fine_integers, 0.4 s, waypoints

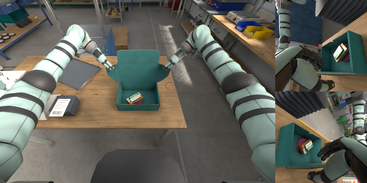R 580 -172 1021, 23 34 -91, -72 69 7, 38, tips 13 14 105, 18 64 105, 4 65 105. L 583 165 1021, 23 -34 -91, 72 68 -8, 38, tips 13 -14 104, 17 -65 105, 4 -64 105. Base. Head 0 48. Camera 116 0 1406, 60 0 -80, 0 -100 0
57977,-17154,102134,-10616,25608,3226,3793,1277,1391,10481,1765,6413,10518,369,6475,10540,58344,16471,102080,10751,25540,-3321,3794,1282,-1398,10419,1743,-6487,10550,389,-6418,10535,0,0,0,8,8364

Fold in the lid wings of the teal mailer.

57644,-16437,100004,-9605,26582,3687,3743,1271,1369,10481,1763,6425,10518,294,6467,10539,58018,15866,99970,9894,26463,-3743,3792,1293,-1376,10420,1821,-6484,10509,388,-6430,10539,-1,-15,-3,6,8364
